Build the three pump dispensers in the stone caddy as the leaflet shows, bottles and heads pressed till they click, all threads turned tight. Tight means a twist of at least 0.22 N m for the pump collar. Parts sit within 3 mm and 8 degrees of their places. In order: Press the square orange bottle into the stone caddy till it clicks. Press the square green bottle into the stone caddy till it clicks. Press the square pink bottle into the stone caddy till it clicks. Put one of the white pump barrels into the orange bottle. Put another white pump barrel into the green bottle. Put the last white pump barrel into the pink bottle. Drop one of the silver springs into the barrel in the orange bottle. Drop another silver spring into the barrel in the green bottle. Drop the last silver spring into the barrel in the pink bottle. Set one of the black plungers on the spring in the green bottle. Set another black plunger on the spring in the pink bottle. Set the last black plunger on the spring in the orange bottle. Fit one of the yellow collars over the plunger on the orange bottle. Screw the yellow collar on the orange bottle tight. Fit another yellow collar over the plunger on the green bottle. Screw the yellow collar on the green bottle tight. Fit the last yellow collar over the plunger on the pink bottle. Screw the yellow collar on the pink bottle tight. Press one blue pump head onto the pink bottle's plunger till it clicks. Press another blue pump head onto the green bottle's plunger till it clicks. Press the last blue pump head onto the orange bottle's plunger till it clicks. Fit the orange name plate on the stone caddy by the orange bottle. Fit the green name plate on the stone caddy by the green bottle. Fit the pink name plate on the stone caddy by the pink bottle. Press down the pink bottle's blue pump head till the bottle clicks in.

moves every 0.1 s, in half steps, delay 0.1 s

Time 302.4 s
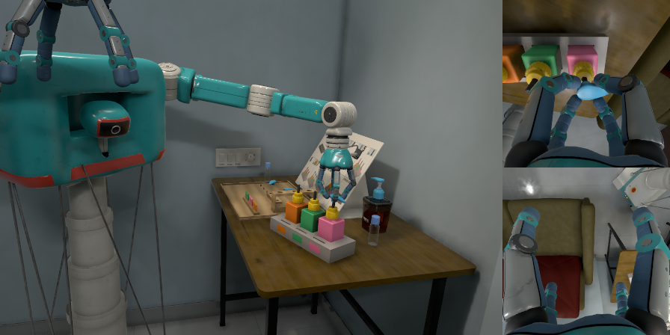C515 R451501354500600500553500585126t500427623i572500623m500572623r428500623e382469359 L556577476502600491599497484029t500523623i519500622m500481622r477500623e508518536

L499480501503500500500t500502500i505500501r498500500
L500476500511500503500
L500474497518500504500i502500500
L499480496
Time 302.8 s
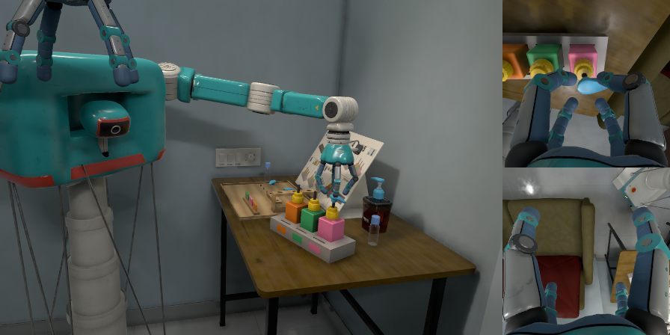C515 R451501354500600500553500585126t500427623i572500623m500572623r428500623e382469359 L556573476501600496599499484038t500526623i524500623m500475623r474500623e508515531

Li501500500
hold
hold
L496482516500498500500t500504500i505500500m500495500r495500500
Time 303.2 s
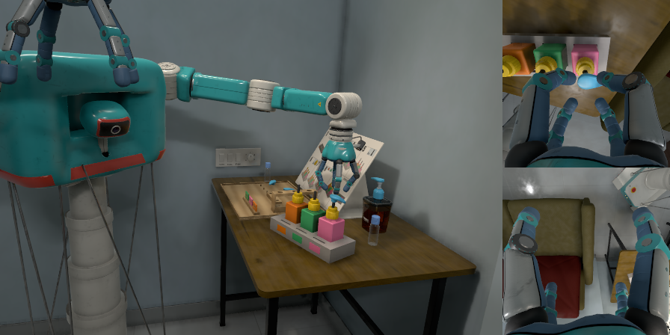C515 R451501354500600500552500585126t500427623i572500623m500572623r428500623e382469359 L556571476500600500599500484038t500526623i526500623m500475623r474500623e507515530

L492472534500492500500t500506500i507500500m500493500r493500500
L489484565500482500500i506500500r494500500
L484502591500476500500
L481514605501472501500
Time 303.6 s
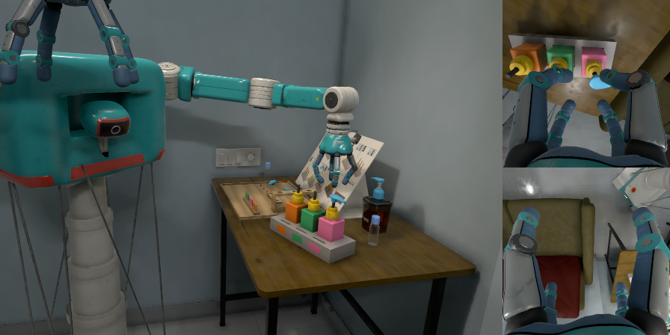C515 R451501354500600500553500585126t500427623i572500623m500572623r428500623e382469359 L555568486500600500600500494049t500532623i531500623m500469623r469500623e508514546

L481520605501470501500
L481522602500470500500
L481524602500470500500
L481522605500472500500
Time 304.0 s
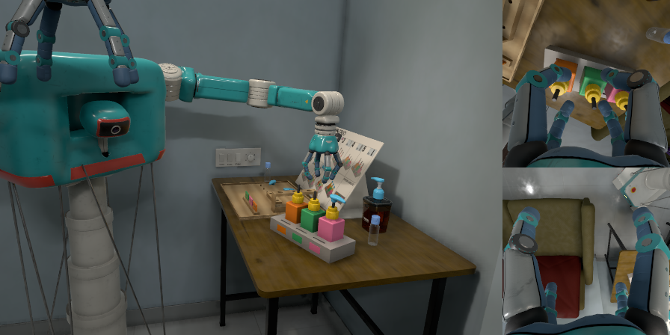C515 R451501354500600500553500585126t500427623i572500623m500572623r428500623e382469359 L551573509500600500599500516051t500532623i532500623m500468623r468500623e504514568

L483522606500472500500
L481522605500470500500
L482524603500470500500
L482524603500470500500
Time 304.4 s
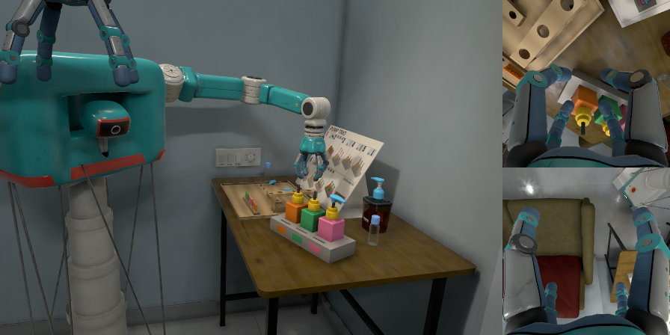C515 R451501354500600500553500585126t500427623i572500623m500572623r428500623e382469359 L547579533501600500593499538051t500532623i532500623m500468623r468500623e496512586

L482522603500470500500
L482522603500472500500
L481522605500472500500
L481522605500470500500
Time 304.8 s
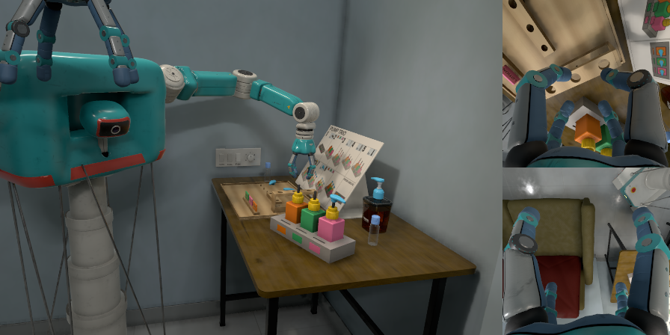C515 R451501354500600500553500585126t500427623i572500623m500572623r428500623e382469359 L544585556500600500582500558051t500532623i532500623m500468623r468500623e487506597

L484522602500470500500
L484522602500470500500
L482524603500472500500
L482530598500472500500
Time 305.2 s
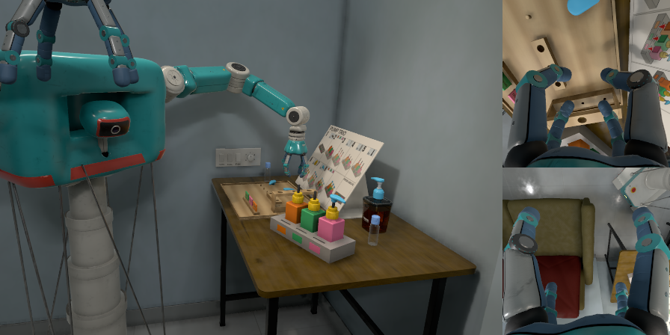C515 R451501354500600500553500585126t500427623i572500623m500572623r428500623e382469359 L540590579500600500566500575051t500532623i532500623m500468623r468500623e480501603

L487536585500474500500
L492536557500484500500
L493534530500492500500
L497520511500496500500
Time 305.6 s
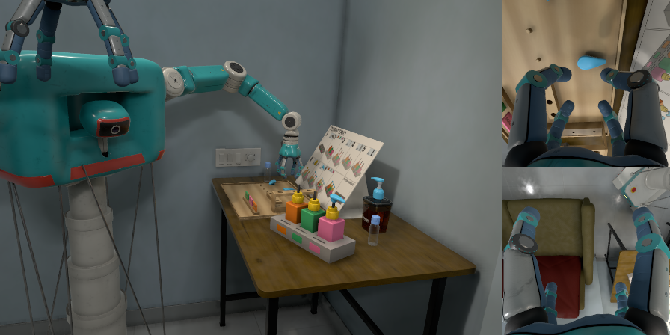C515 R451501354500600500553500585126t500427623i572500623m500572623r428500623e382469359 L537599595500600500554500584051t500532623i532500623m500468623r468500623e478504605

hold
hold
hold
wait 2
L499496499
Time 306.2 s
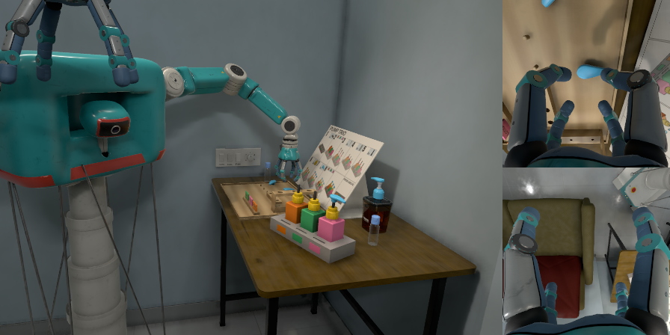C515 R451501354500600500553500585126t500427623i572500623m500572623r428500623e382469359 L537600595500600500553500585051t500532623i532500623m500468623r468500623e479504605

hold
L500498500
hold
hold
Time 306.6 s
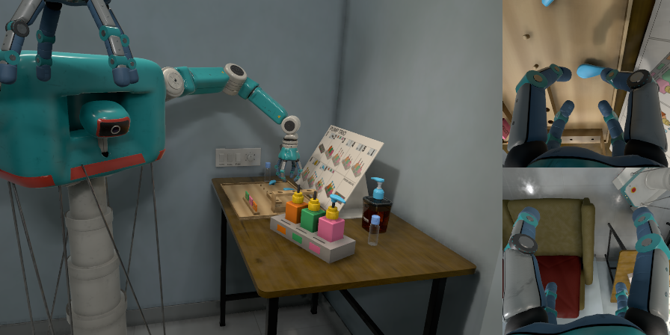C515 R451501354500600500553500585126t500427623i572500623m500572623r428500623e382469359 L537600595500600500553500585051t500532623i532500623m500468623r468500623e479504605

L497512503t500496500i496500500m500504500r505500500
L494530506500498500500t500495500i495500500
L494540506t500495500i495500500m500504500r505500500
L497542503500498500500t500499500i498500500m500502500
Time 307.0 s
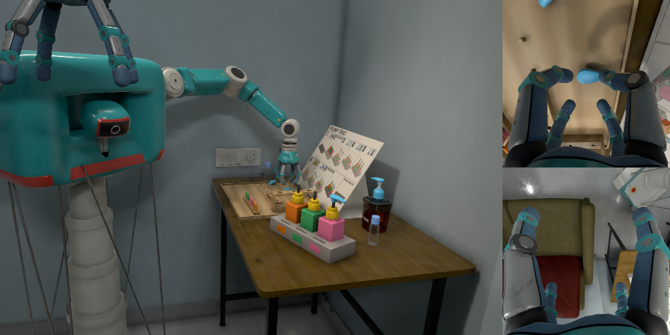C515 R451501354500600500553500585126t500427623i572500623m500572623r428500623e382469359 L537606596500600500552500585043t500527623i528500623m500471623r472500623e479508604

L499534501t500495499i493500498m500507498r508500498
L499522501t500499500i498500500m500501500r502500500
L499510501t500495499i494500498m500506499r506500498
Lt500501501i502500501m500499501r497500501
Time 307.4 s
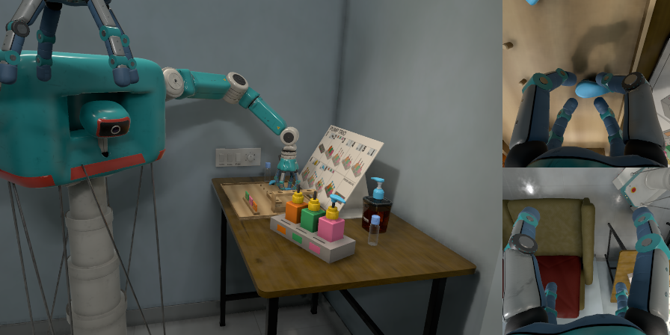C515 R451501354500600500553500585126t500427623i572500623m500572623r428500623e382469359 L537612596500600500552500586036t500525623i524500622m500475622r477500622e480513603

hold
hold
L497498500t500496500i497500500m500503500r504500500
Lt500494500i495500500m500504500
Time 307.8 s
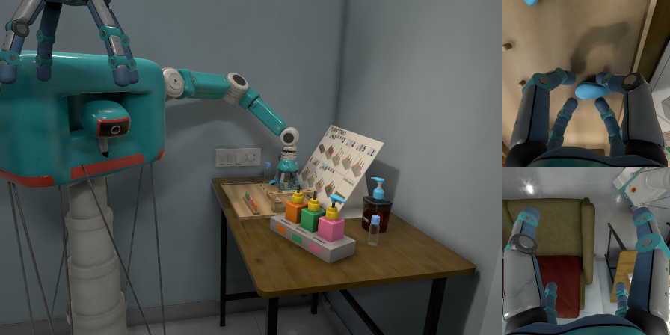C515 R451501354500600500553500585126t500427623i572500623m500572623r428500623e382469359 L537612596500600500552500586036t500525623i525500623m500475623r475500623e480513603

Lt500494500m500504500r505500500
Lt500494500i495500500m500504500r505500500
Lt500494500i495500500m500504500r505500500
Lt500500499i495500500m500504500r500500499
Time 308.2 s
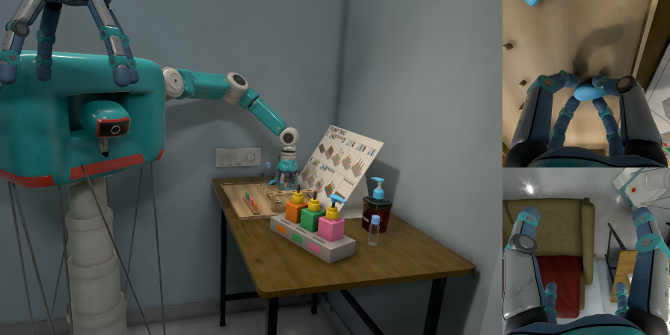C515 R451501354500600500553500585126t500427623i572500623m500572623r428500623e382469359 L536612596500600500552500586026t500518624i519500623m500479623r479500624e480513603

Lt500501499i495500500m500499500r500500499
Lt500496498i499500499m500502499r504500498
Lt500493498i497500498m500504498r507500498
Lm500505498
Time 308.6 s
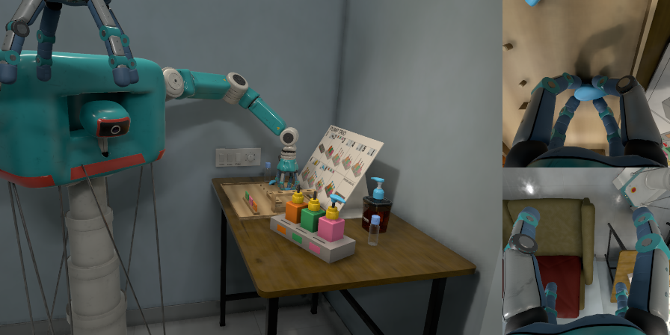C515 R451501354500600500553500585126t500427623i572500623m500572623r428500623e382469359 L536612596500600500552500586025t500518623i518500623m500479623r479500623e480513603

hold
Li497500499
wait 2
Lt500492496i492500496m500510496r512500495
Lt500487494i485500492m499517492r519500491
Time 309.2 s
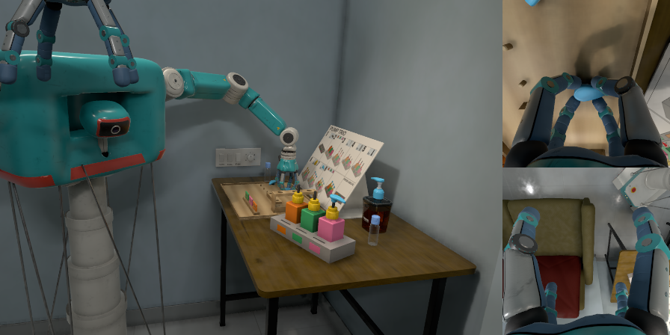C515 R451501354500600500553500585126t500427623i572500623m500572623r428500623e382469359 L536612596500600500552500586024t500517623i518500623m500480623r479500623e480513603

Lt500483492i480500489m499521489r523500488
Li481500490r523500488
Lm499520490
Lm499520490
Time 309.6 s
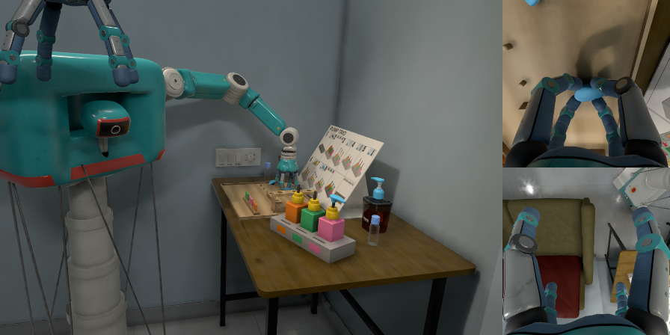C515 R451501354500600500553500585126t500427623i572500623m500572623r428500623e382469359 L536612596500600500552500586022t500516623i516500622m500481622r480500623e480513603

L500494500m499520490
L499476499
L499456493500502500500
L501440470500506500500i483500491m499520490
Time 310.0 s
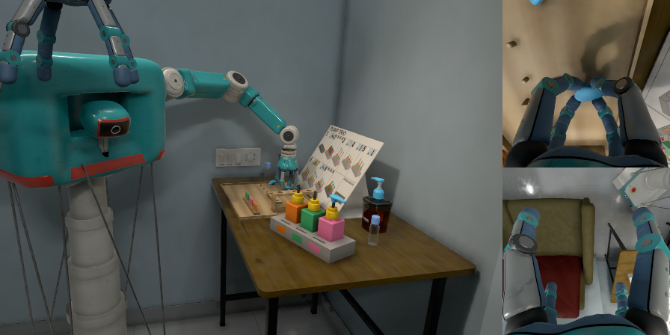C515 R451501354500600500553500585126t500427623i572500623m500572623r428500623e382469359 L536607595500600500552500585022t500516623i516500622m500481622r480500623e480509604

L505434446500510500500m499520490
L506440425500512500500m499520490
L506450411500514500500m498520490
L509454405500514500500m498520490r523500488
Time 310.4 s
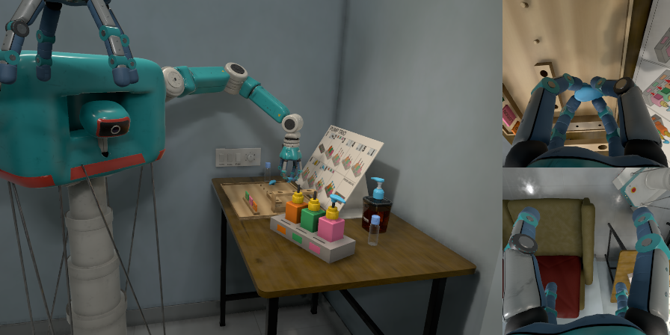C515 R451501354500600500553500585126t500427623i572500623m500572623r428500623e382469359 L538595579500600500560500580022t500516623i516500622m500481622r480500623e480503603

L509456402500514500500m498520490
L509458402500512500500m498520490
L508460404499512501500m498520490
L509458402499514501500m498520490
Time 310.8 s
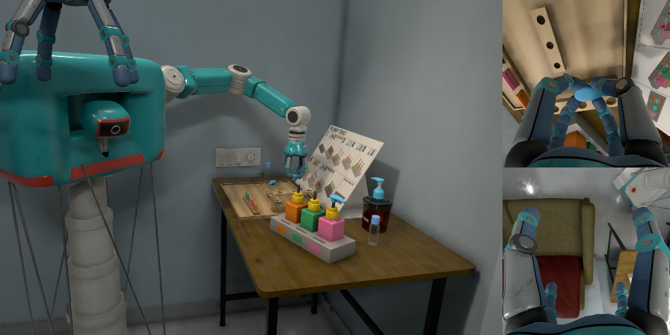C515 R451501354500600500553500585126t500427623i572500623m500572623r428500623e382469359 L540586558500600500567500574022t500516623i516500622m500481622r480500623e486506598

L509456402500514500500m498520490
L509456405500512500500m498520490
L510456404500514500500m498520490
L510458404500514500500m497519490
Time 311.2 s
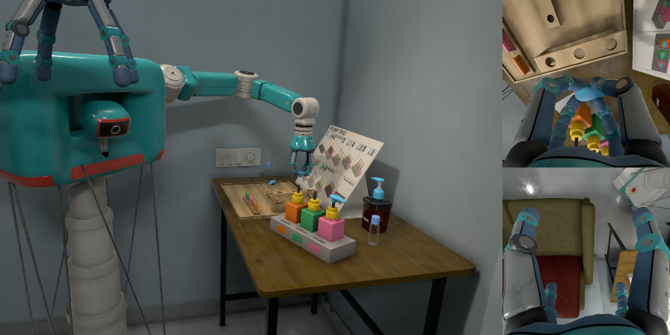C515 R451501354500600500553500585126t500427623i572500623m500572623r428500623e382469359 L543577536500600500575500567021t500516624i515500621m500482622r481500623e494510588

L509458402500512500500t499484491m497519490
L509456402500512500500t499484491m497519490
L509456405500514500500t499484491m497519490
L508458404499514499500t499484491m497519490
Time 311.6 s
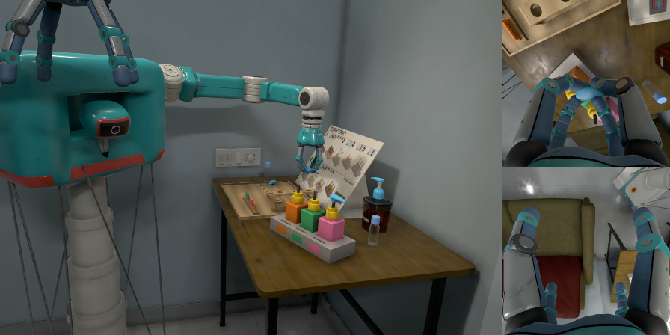C515 R451501354500600500553500585126t500427623i572500623m500572623r428500623e382469359 L545568514500600501581500559021t500516623i515500621m500482622r481500623e502512573

L508462404499514499500t499484491i485500492m497519490
L509474408500512500500t499484491m497519490
L508492418500510500500t499484491m497519490
L504514448500508500500m497519490
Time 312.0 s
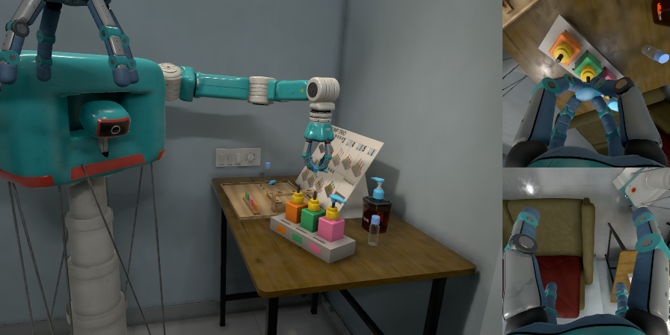C515 R451501354500600500553500585126t500427623i572500623m500572623r428500623e382469359 L547563494500600500586500551021t500516623i515500621m500482622r481500623e508513555

L501528479m496519490
L500520497m496519490
Lm496519490
Lt499484491m496519489r523500487
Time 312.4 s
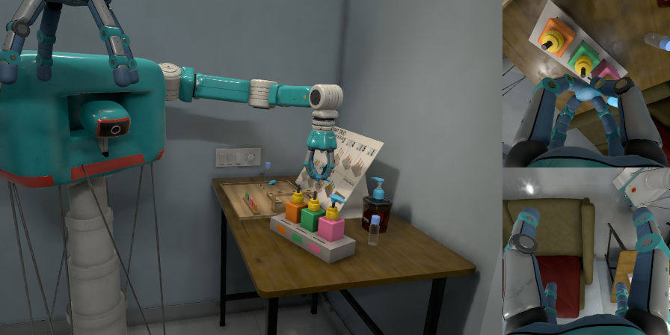C515 R451501354500600500553500585126t500427623i572500623m500572623r428500623e382469359 L548567491500600501587500550021t500516623i515500621m500482622r481500623e508515552

Lt499484491i485500493m496519490
Lt499484491m496519490
Lt499484491m496519490
Lt499484491m496519489
L497498503t499484491m496519490
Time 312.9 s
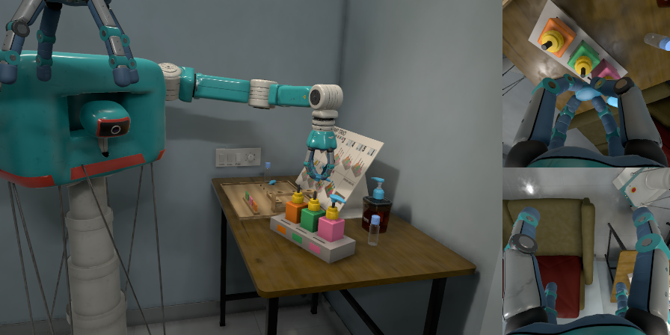C515 R451501354500600500553500585126t500427623i572500623m500572623r428500623e382469359 L548567491500600500587500550021t500516623i515500622m500482622r481500623e508515552

Lt499484491m496519490
Lt499484491i486500493m496519490
Lt499484491m496519490r524500487
Lt499484491m496519490
L499490501t499484491m496519490
L499480501t499484491m496519490r523500487
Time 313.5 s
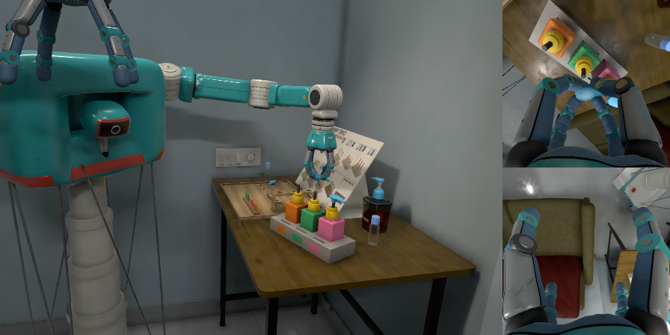C515 R451501354500600500553500585126t500427623i572500623m500572623r428500623e382469359 L548567491500600500587500550021t500516623i515500622m500482622r481500623e508515552

L497464503t499484491m496519490
L497450506t499484491m496519490
L495458531t499484491m496519490
L489482568499502499500t499484491m495519490
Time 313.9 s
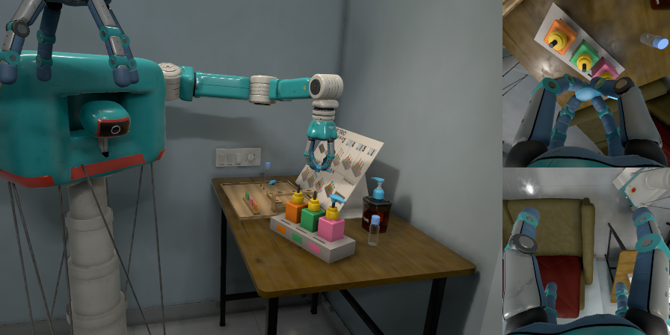C515 R451501354500600500553500585126t500427623i572500623m500572623r428500623e382469359 L547558494500600500587499550021t500516623i515500622m500482622r481500623e508511555

L489510593497500497500t499484491m495519490
L490528599499500496500t499484491m495519490
L487538596499500496500t499484491m495519490
L487540596499500496500t499484491m495519490
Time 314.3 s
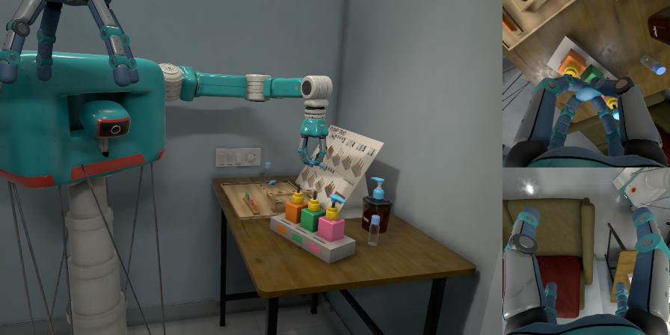C515 R451501354500600500553500585126t500427623i572500623m500572623r428500623e382469359 L545564515503600499587498550021t500516623i515500622m500482622r481500623e502510575

L490540596499500496500t499484491i487501493m495519490
L488540598499500496500t499484491m495519490
L488540598499500496500t499484491i487501494m495519490
L490540596499500496500t499484491i487501494m495519490
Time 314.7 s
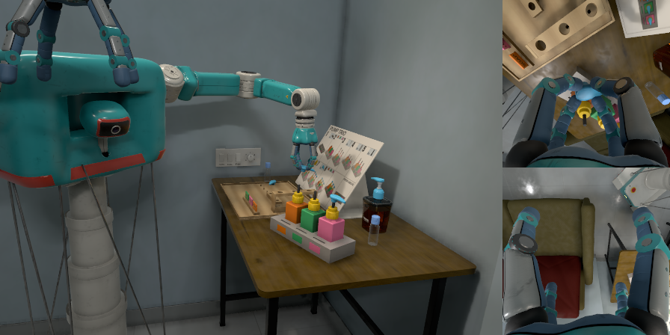C515 R451501354500600500553500585126t500427623i572500623m500572623r428500623e382469359 L543573536506600498587496549021t500516623i515500622m500482622r481500623e492507591

L490540596497500497500t499484491i487501494m495519490
L490538596499500496500t499484491i487501494m495519490
L490540596499500496500t499484491i487501494m495519490
L488540598499500496500t499483491i487501494m495519490
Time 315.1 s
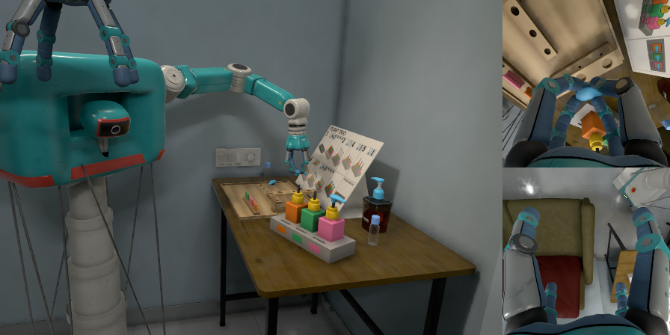C515 R451501354500600500553500585126t500427623i572500623m500572623r428500623e382469359 L541583558509600496587494549021t500516623i515500622m500482622r481500623e483502601

L490540596499500496500t499483491i487501494m495519490
L490540596499500496500t499483491i487501494m495519490r523501487
L490540596499500496500t499483491i487501494m495519490r523501487
L491540595497500494500t499483491i487501494m495519490r523501487
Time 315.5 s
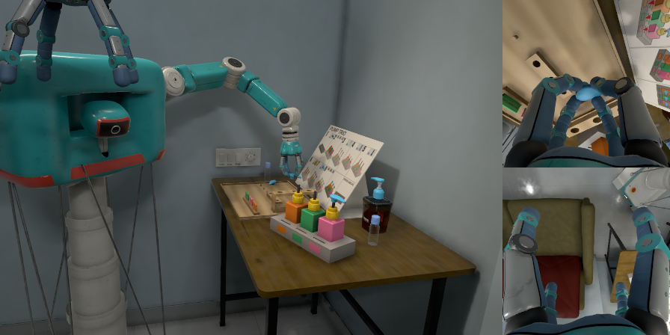C515 R451501354500600500553500585126t500427623i572500623m500572623r428500623e382469359 L538593579512599495587492549021t500516623i515500622m500482622r481500623e477498605

L491548586t499483491i487501494m495519490r523501487
L491556575500498497500t499483491i488501494m495519490r523501487
L493558552500500497500t499483491i488501494m495519490r523501487
L496548527t499483491i488501494m495519490r523501487
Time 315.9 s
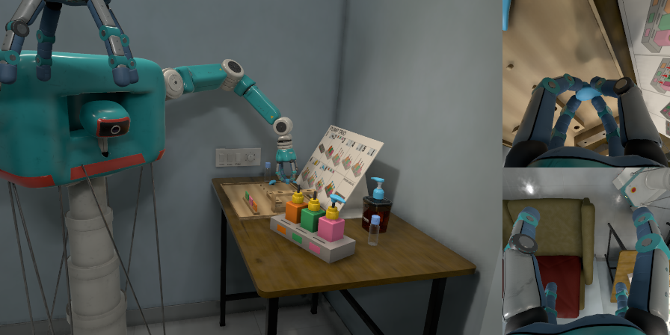C515 R451501354500600500553500585126t500427623i572500623m500572623r428500623e382469359 L537605595514599494586491550021t500516623i515500622m500482622r481500623e476503607

L497530509t499483490i488501494m495519490r523501487
L499512501t499483491i488501495m494519490r523501487
Lt499483491i488501495m494519490r523501487
L500496500t499483491i488501495m494519490r523501487
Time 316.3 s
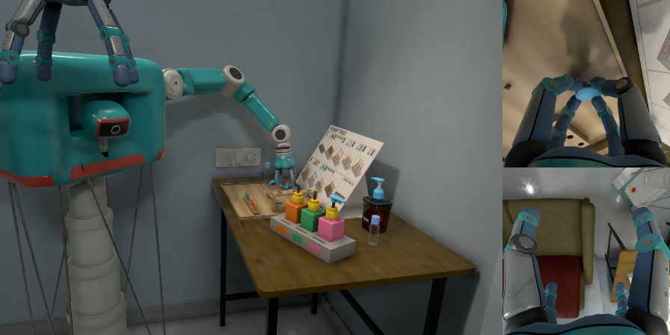C515 R451501354500600500553500585126t500427623i572500623m500572623r428500623e382469359 L537609596514599494586491549021t500516623i515500622m500482622r481500623e476506607

Lt499483490i488501494m494519490r523501487
Lt499483490i488501494m494519490r523501487
Lt499483490i488501494m494519490r523501487
Lt499483491i488501495m494519490r523501488e503496497
L500498500t499483491i488501495m494519490r523501488
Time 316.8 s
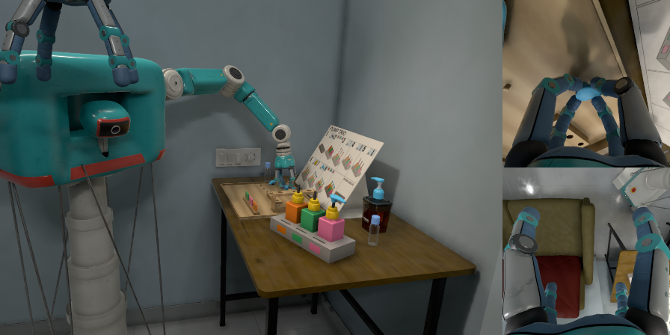C515 R451501354500600500553500585126t500427623i572500623m500572623r428500623e382469359 L537609596514599494586491549021t500516623i515500622m500482622r481500623e476506607

Lt499483491i488501495m494519490r523501488
Lt499483490i488501494m494519489r523501487
Lt499483490i488501494m494519490r523501487
Lt499483490i488501494m494519490r523501487
L500504500t499483491i489501495m494519490r523501488
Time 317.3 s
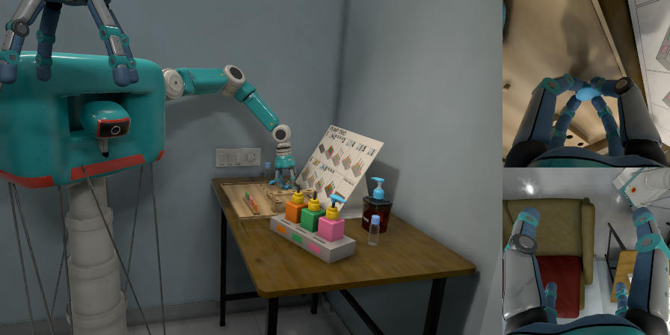C515 R451501354500600500553500585126t500427623i572500623m500572623r428500623e382469359 L537609596514599494586491549021t500516623i515500622m500482622r481500623e477506606

L500510500t499483491i489501495m494519490r523501488
L500512500t499483491i489501495m494519490r523501488
L499508501t499483491i489501495m494519490r523501488
L497504500t499483490i489501495m494519490r523501487
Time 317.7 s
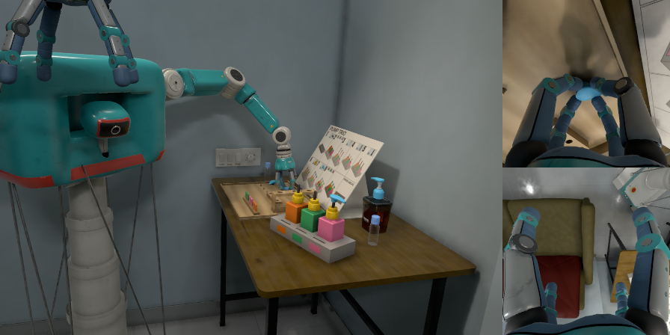C515 R451501354500600500553500585126t500427623i572500623m500572623r428500623e382469360 L537612596514599494586491549021t500516623i515500622m500482622r481500623e477508606

Lt499483490i489501495m494519490r523501487
Lt499483490i489501495m494519490r522501488
Lt499483490i489501495m494519490r522501488
Lt499487493i492501496m495515493r517501492
Lt500495498i497500499m498505498r506500498
Lt500501500i501500500m500499500r499500500
Lt500502500i502500500m500498500r498500500
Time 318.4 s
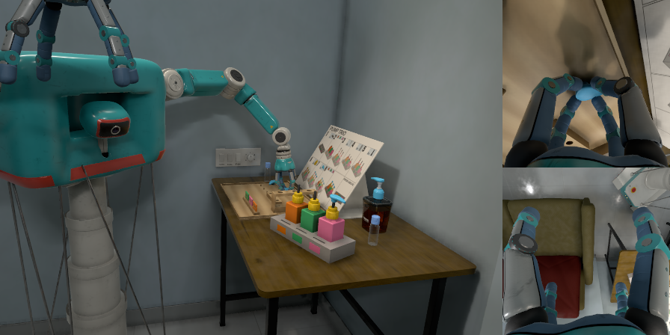C515 R451501354500600500553500585126t500427623i572500623m500572623r428500623e382469359 L537612596514599494586490549023t500517624i516500622m500481622r480500623e477508606

Lt500503500i503500500m500497500r498500500
Lt500503500i504500500m500496500r497500500
Lt500511499i510500500m500491500r491500499
Lt500509499i510500501m500494500
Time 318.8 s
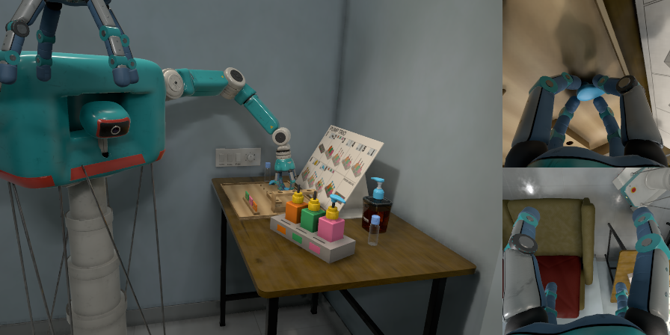C515 R451501354500600500553500585126t500427623i572500623m500572623r428500623e382469359 L537612596514599494586491549030t500521624i519500622m500477623r476500623e477508606

Lr496500500
Lt500501500m500498501
hold
hold
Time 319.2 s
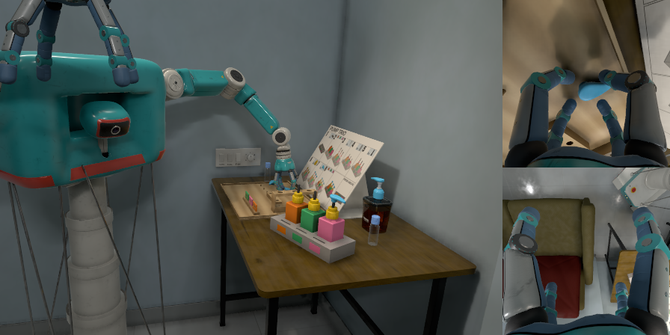C515 R451501354500600500553500585126t500427623i572500623m500572623r428500623e382469359 L537612596514599494586491549044t500529623i528500623m500472623r471500623e477508606

hold
hold
L500498500t500503500i504500500m500497500r497500500
Lt500504500
Lt500503500
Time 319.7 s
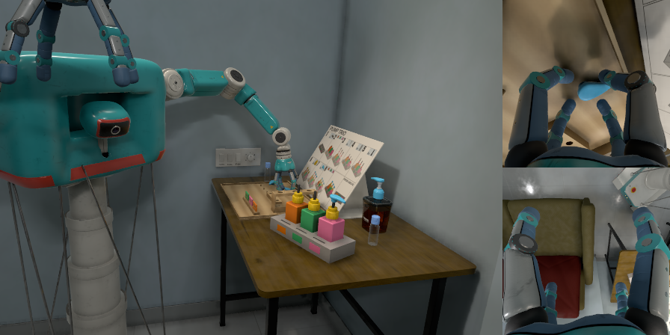C515 R451501354500600500553500585126t500427623i572500623m500572623r428500623e382469359 L537612596514599494586491549048t500531623i531500623m500470623r469500623e477508606

L499494501
L499482501
L499468501501500501500
L499458499504498513500
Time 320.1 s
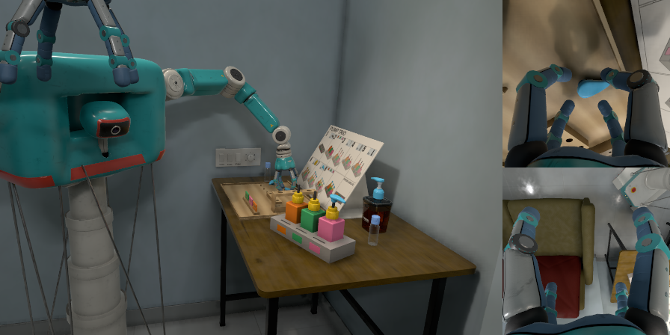C515 R451501354500600500553500585126t500427623i572500623m500572623r428500623e382469359 L537609596514599494587491549050t500532623i532500623m500468624r468500623e477506606

L500454497509498523500
L500462497509500520500
L499474499504500513500
L497486500
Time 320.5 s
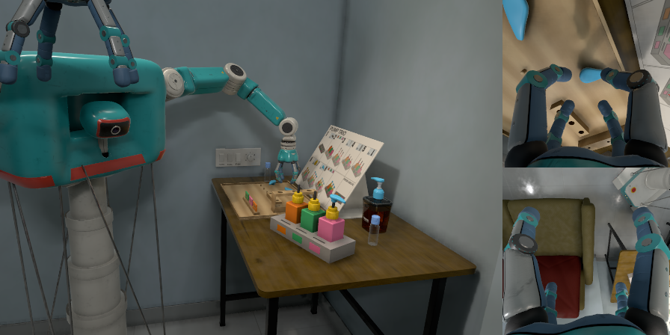C515 R451501354500600500553500585126t500427623i572500623m500572623r428500623e382469359 L537601596501600500587500550050t500532623i532500623m500468624r468500623e478504605

hold
hold
L500498500
L501500501500500503500t500496500i496500500m500505500r504500500
L509510503499500513500t500495500i495500500r505500500
